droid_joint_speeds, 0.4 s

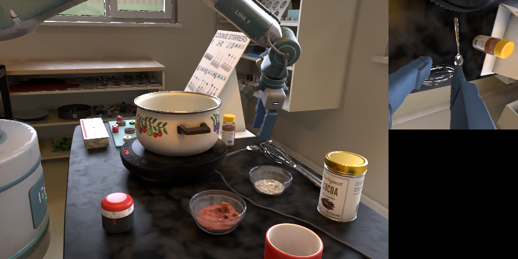R joints 0 58 66 29 56 -5, 745 99 107, 6 39 -92, 19 90 40, 38. Torso joints 146. Base. Camera 284 -710 397, 29 90 -32, 95 -30 2

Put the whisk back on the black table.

[0.07, -0.01, 0.02, -0.14, -0.20, 0.68, 0.58, 0.000, 0.000, 0.000, 0.000]
